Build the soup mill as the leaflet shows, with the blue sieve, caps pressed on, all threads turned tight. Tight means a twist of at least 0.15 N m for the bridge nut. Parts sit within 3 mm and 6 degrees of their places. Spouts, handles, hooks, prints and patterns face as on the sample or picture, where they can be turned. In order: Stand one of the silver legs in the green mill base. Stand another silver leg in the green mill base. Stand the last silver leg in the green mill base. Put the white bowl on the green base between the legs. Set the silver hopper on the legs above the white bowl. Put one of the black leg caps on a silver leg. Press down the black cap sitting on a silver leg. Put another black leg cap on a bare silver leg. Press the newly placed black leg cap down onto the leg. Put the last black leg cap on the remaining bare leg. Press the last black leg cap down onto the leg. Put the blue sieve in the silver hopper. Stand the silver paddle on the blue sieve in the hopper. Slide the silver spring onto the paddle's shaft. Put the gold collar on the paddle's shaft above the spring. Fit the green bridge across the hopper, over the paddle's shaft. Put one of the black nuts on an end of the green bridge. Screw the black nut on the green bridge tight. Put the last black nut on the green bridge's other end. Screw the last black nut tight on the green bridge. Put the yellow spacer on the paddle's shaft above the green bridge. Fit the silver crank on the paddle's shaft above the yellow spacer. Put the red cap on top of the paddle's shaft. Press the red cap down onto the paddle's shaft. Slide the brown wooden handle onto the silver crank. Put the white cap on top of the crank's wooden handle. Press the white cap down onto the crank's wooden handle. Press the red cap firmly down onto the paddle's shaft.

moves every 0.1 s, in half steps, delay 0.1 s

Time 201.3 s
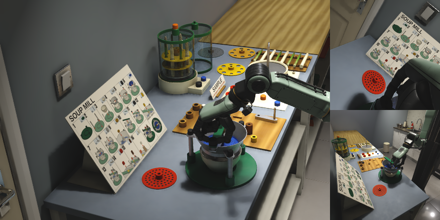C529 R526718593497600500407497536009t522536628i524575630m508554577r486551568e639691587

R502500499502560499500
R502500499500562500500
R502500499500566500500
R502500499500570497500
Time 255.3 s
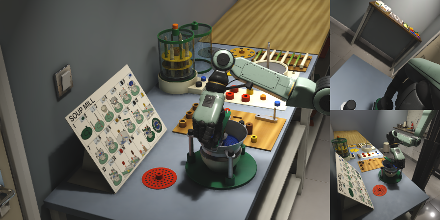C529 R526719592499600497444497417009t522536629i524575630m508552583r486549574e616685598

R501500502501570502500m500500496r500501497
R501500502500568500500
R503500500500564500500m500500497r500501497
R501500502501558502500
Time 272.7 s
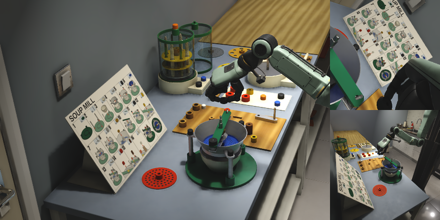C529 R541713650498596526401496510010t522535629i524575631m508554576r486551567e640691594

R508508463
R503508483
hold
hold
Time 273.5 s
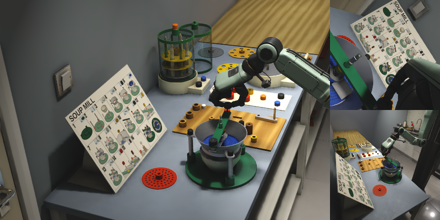C529 R543713641499597526401496509010t522535629i524575631m508554576r486551567e644691591

R498508501
R500510500
R500512500
R500512500
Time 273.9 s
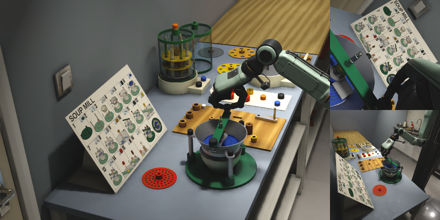C529 R542715641498597525401496510010t522535629i524575631m508554576r486551567e644691591

R500510500
R500508500
hold
R500502500
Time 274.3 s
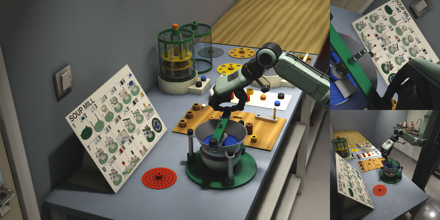C529 R542718641498597525401496509010t522535629i524575631m508554576r486551567e645692590

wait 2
Rt500503499i501495498
R500502500500498500500t500501499i500498499
Rt500499500i500501500
R500500500
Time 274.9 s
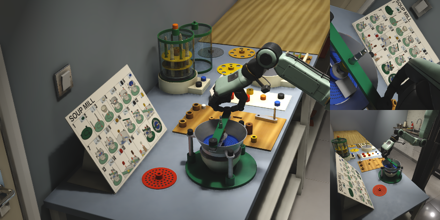C529 R542718641498597525400496509011t522535628i523576631m508554576r486551567e645692590

R498496501494494499500t500499500
R500492503490486500500t500499500i500501500
R500490503486480498500t500496500i500503499
R498490501483478497500t500492501i499508499m500499504r500499503
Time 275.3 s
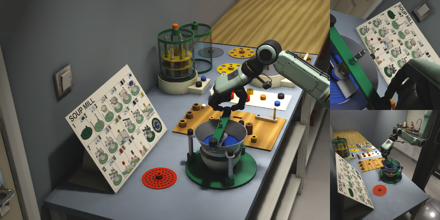C529 R542717641497598520400496502013t522533629i523578631m508554576r486551567e644691591

R498494501482478498500t500491500i499509499m500500507r500497507
R497500500482478498500t500496500i499506500m500500507r500497508
R497504500482476498500t500500499m500500507r500498508
R498506501483478497500m500499506r500500505
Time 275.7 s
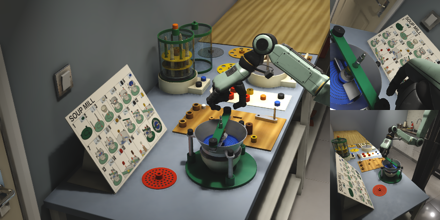C529 R542716640496600506401497484026t522525629i522586630m508554583r486548575e638690597

R500504503489488498500t500501500m499499505r500500504
hold
R502500499m500500502
hold
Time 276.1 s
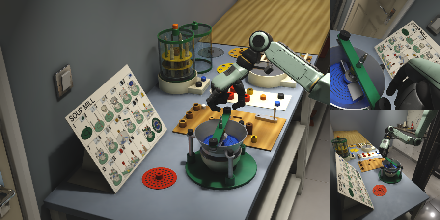C529 R542717640497600499403496477024t522526629i522586630m508552589r486548579e634689601

hold
hold
R500506500t500504500i500496500
R500510500t500505500i501495500
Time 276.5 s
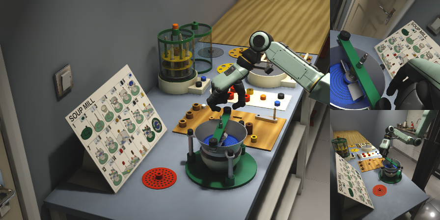C529 R542717640496600499403496477024t522526629i522586630m508553590r486548580e634689601

Ri501495500
Rt500503500i501495500
Ri500495500
R500500500500498500500t500502500i500495500
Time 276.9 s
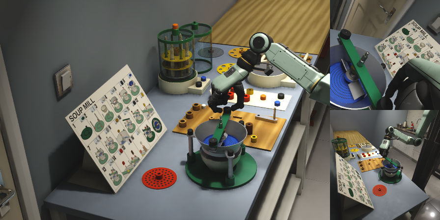C529 R542718640496600499403496477015t522532629i523580630m508553590r486548580e635689601

Rt500502500i500495500
Rt500503500i501495500
Rt500499500i500499500
Rt500501499i500498499m500500499r500500499
Rt501504498i501496498m500499496r500500496
Rt501506497i501495497
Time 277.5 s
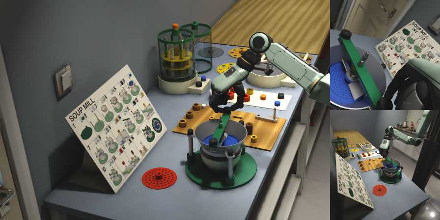C529 R542718640497600499403496476012t522532629i523575631m508553590r486548580e634689601

R500500500500502500500t500506498i501494497m500500496r500500496
R500500500500512500500t500508497i501491496m500500496r500500497
R500498500502524499500t501508497i502491496m500500496r500500497
R500498500502532499500t501511496i502489495m500500496r500501497
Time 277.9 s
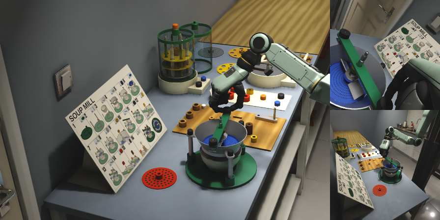C529 R542718640497600499402496480010t522535628i524575630m508552584r486548575e635690600

R500500500500538500500m500500496r500501497
R502500499500546500500m500500496r500501497
R502500499500554500500
R503500500500556500500m500501497r500501497
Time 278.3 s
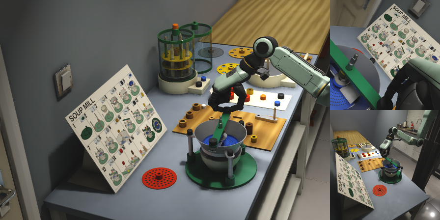C529 R542718640497600500400497509009t522535629i524575630m508552579r486549571e640691595

R503500500502554499500
R502500499503552500500
R502500499500552500500m500501499r500502499
R502500499500554500500
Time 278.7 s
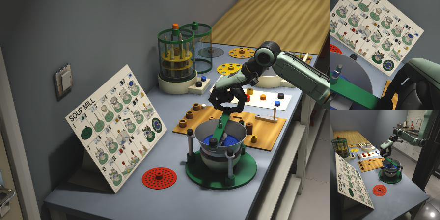C529 R542718640497600502413497550009t522535629i524575630m508553576r486550568e644691591

R500500497502554499500
R500500497502556499500
R502500499500558500500
R500500497499562498500
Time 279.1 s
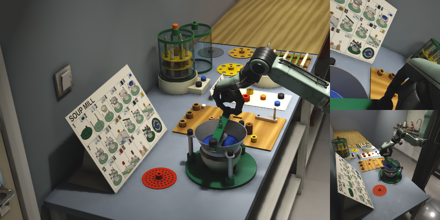C529 R543718640498600503441496581010t522535629i524575630m508554576r486552567e642691590

R500500497499564498500
R500500497499566498500
R500500497499570498500
R499500496499570498500
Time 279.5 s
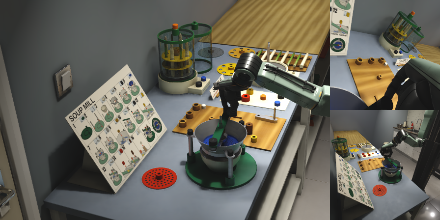C529 R543718640499600503487497599010t522535629i524575630m508554576r486552567e632690591

R499500498499564498500
R499498498499540498500
hold
R502498499499502498500
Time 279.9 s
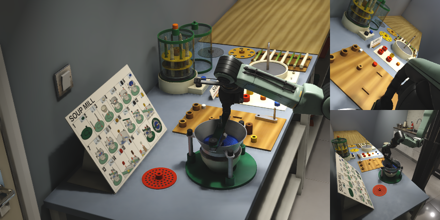C529 R543718639500600503531497595010t522535629i524575630m508554576r486552567e619686592

hold
R500500500
R498500501t501506497i501493497
Rt500501500i500499500
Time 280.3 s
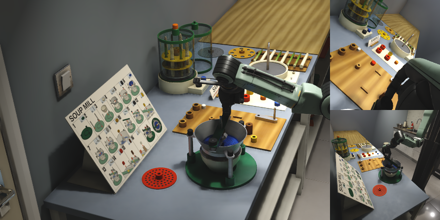C529 R544718639501600503531497595010t522535629i524575630m508554576r486552567e619686592

Rt500499500i500501500
hold
R500500500500488500500t500499499i500500499
R500500503500458500500t500499500i500501500
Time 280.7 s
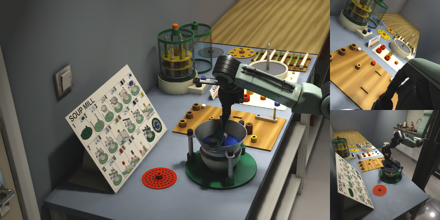C529 R543718639501600503530497595012t522534629i523577631m508554576r486552567e619686592

R500500503500436500500t500496500i500503499
R501498502500428500500t500496500
R501498502498426501500i500502500
R501500502500428503500t500501500m500499505r500498504
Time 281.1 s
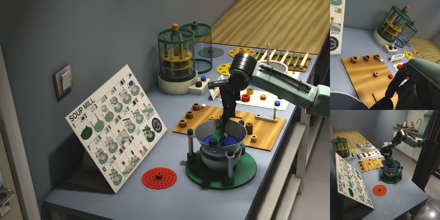C529 R543718640500600503482497598017t522530629i523580630m508554576r486552567e630689591

R500500503501432502500m500499507r500497507
R498500501501436502500m500500507r500497508
R498500501498438501500m500500507r500498507
R498500501498440501500m500500507r500499505
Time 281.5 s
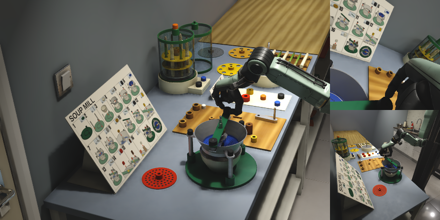C529 R543718640499600503436497577016t522532629i523580631m508553583r486549575e641691590

R498500501500444503500r500500504
R498502501500446503500
R498500501500444500500
R498500501500442500500
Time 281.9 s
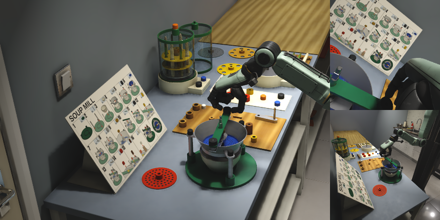C529 R542718640497600502409497542015t522532629i523580631m508553589r486548579e644691591

R497500500498442501500
R497500500498440501500
R498500501500436500500
R497500500499432498500
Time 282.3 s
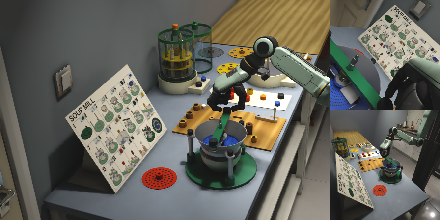C529 R542718640496600500400496497015t522532629i523580631m508553589r486548580e639691596

R497500500499428498500
R497500500499426498500
R497500500499426498500
R499500498499426498500
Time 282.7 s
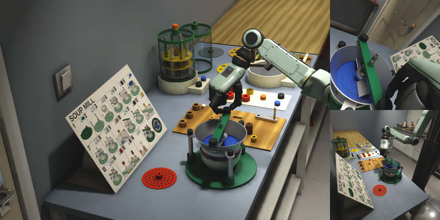C529 R541718640497600499417497445015t522532629i523580631m508553589r486548580e629687606

R498500497499438498500
R499500498499468498500
hold
R502498499
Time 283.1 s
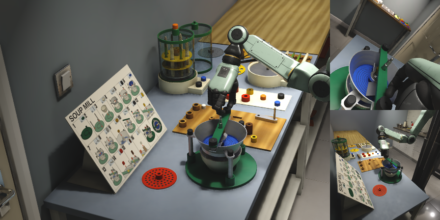C529 R541718640498600497442497419015t522532629i523580631m508553589r486548580e619682614

hold
hold
R500502500t500501500i500499500
R500504500t500505500i500495500
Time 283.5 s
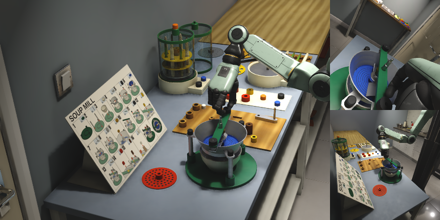C529 R541718639498600497441497419015t522532629i523580631m508553589r486548580e619682615

hold
Rt500499500i500495500
Rt500500499i500498499
R500502500500506500500t501505497i501495497m500500498r500500498
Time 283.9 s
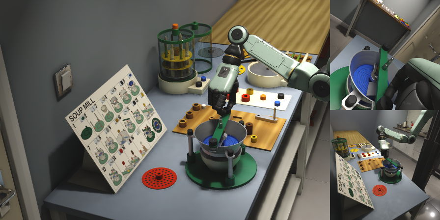C529 R541718639498600497441497419012t522533629i523576631m508553589r486548580e619682614

R500502500500532500500t501511496i501492496m500500496r500500496
R501500502500558500500t502511496i502491496
R504498502500570500500t502511497i502490496m500500496r500500496
R503498500501574502500m500500496r500500497
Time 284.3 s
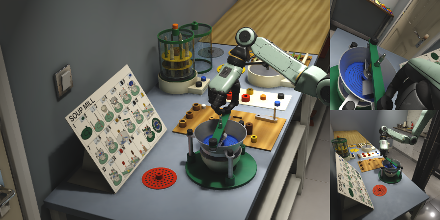C529 R541718640498600498420497441010t522535628i524575630m508553585r486548576e624685610

R502500499503574500500m500500496r500500497
R503500500502572499500m500500496r500501497
R503500500500568500500
R502500499501566502500m500500497r500501497
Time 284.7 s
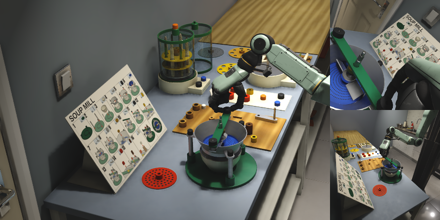C529 R542718640498600499400498493009t522535629i524575630m508553580r486549572e636690599

R502500499503562500500m500500497r500501497
R502500499503558500500
R502500499500556500500m500501498r500501498
R502500499500556500500
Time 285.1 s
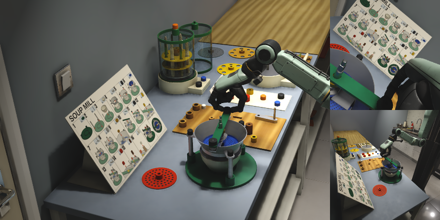C529 R542718640497600501408497539009t522536629i524575630m508553577r486550569e643691592

R502500499502556499500
R500500497502556499500
R500500497502558499500
R500500497502560499500
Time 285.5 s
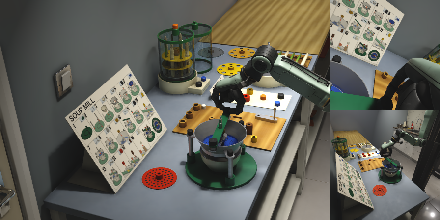C529 R543718640498600502433497574010t522536629i524575630m508554576r486551568e643691590

R500500497500564500500
R500500497500568500500
R500500497500570497500
R500500497500572497500
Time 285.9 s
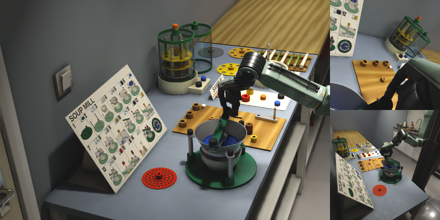C529 R543718640498600503478497597010t522536629i524575630m508554576r486551568e636691590

R499500498499574498500
R499500498499570498500
R499498498499542496500
hold
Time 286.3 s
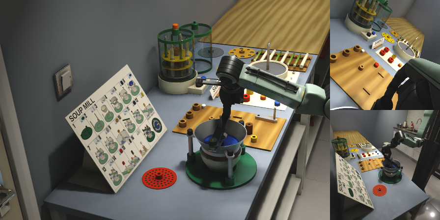C529 R543718639500600503529497596010t522536629i524575630m508554576r486551568e621687592

R502500499499502498500
hold
hold
hold
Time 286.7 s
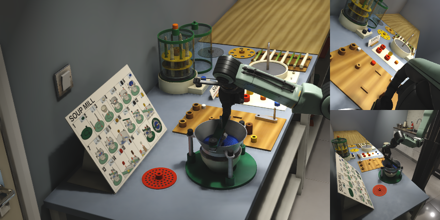C529 R544718639501600503531497595010t522536629i524575630m508554576r486551568e619686592

R498500501t501506498i501494498
Rt500501500i500499500
Rt500499500i500501500
R500500500500494500500
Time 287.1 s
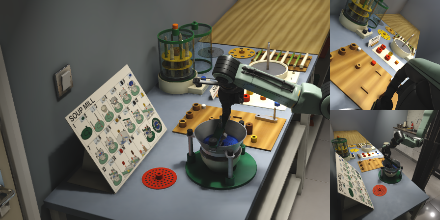C529 R543718639501600503531497595011t522535629i524576631m508554576r486551568e619686592

R501500502500468500500t500499499i500501499
R500500503500440500500t500498500
R502498503500428500500t500496500i500502499
R502498503500428503500i500502500
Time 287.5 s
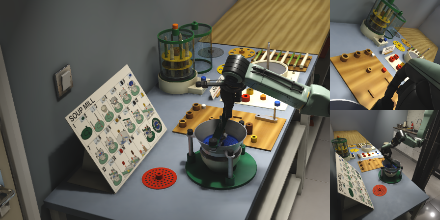C529 R543718639501600503500497600014t522533629i524578630m508554576r486551568e625688592

R500500503500430503500t500499500m500500501r500500501
R498500501501430502500t500501500i499502501m500499506r500498505
R497500500501434502500i499501500m500498509r500499506
R498500501498438501500m500498509r500499507
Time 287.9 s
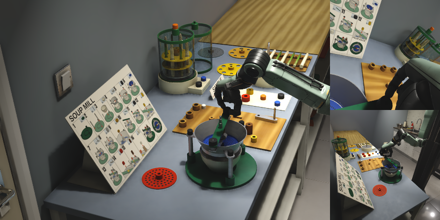C529 R543718640499600503449497586016t522531629i523580631m508553580r486550571e639691590

R498500501498440501500m500500507r500499507
R498500501500442503500
R498500501500444503500m500501503
R497500502500446500500r500500501
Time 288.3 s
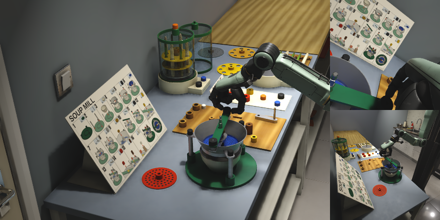C529 R543718640498600502416497554015t522532629i523580630m508553588r486548579e644691590

R497500502500444500500r500500501
R497500500498442501500
R497500500498440501500
R498498501500436500500
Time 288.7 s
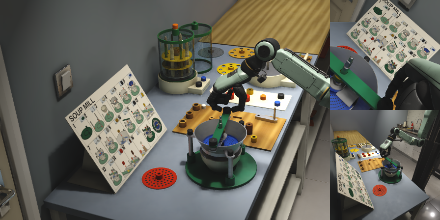C529 R542718640497600500401497513016t522532629i523580630m508553589r486548580e641691594

R498500501500432500500
R497500500499430498500
R497500500499428498500
R499500498499426498500
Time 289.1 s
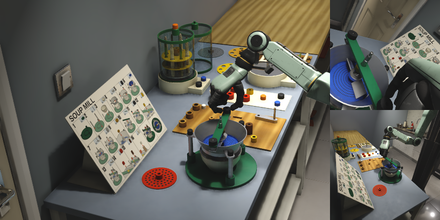C529 R541718640497600499408497461016t522532629i523580630m508553589r486548580e633689602

R499500498499428498500
R498500497499432498500
R498500497499458498500
hold
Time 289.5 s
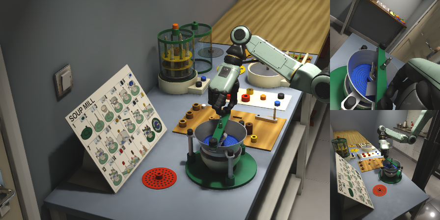C529 R541718640498600498440497420016t522532629i523580630m508553589r486548580e621683613

hold
R502498499500500500500
hold
Rt500502500i500499500
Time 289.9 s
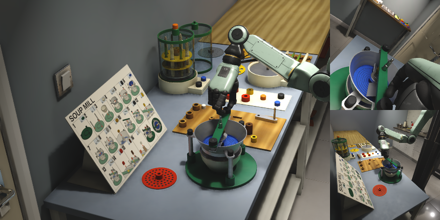C529 R541718639498600497442497419016t522532629i523580630m508553589r486548580e619682614

R501502502t500505500i500495500
R501504502
Rt500499500i500495500
Rt500500499i500499499
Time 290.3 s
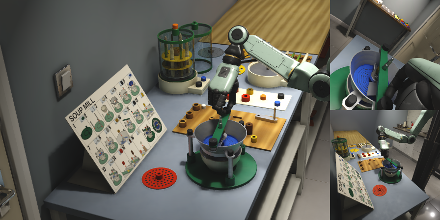C529 R541718640498600497441497419011t522535629i523577631m508553589r486548580e619682615

Rt501505498i501495498m500500497r500500497
R500502500502506499500t501510496i501492496m500499496r500500496
R501500502502532499500t502510496i502491496
R501500502500560500500t501511496i502490496m500500496r500500496
